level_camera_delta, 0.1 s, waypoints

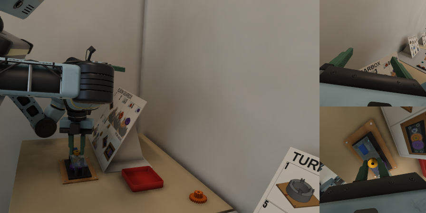R -277 357 901, 0 100 0, 100 0 8, 27. L -184 79 1152, 96 6 -28, -28 18 -94, 110. Base. Camera 428, 1 19 98, 100 -7 0

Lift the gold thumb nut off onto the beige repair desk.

R500500500500500500494 L500500501 B500500500
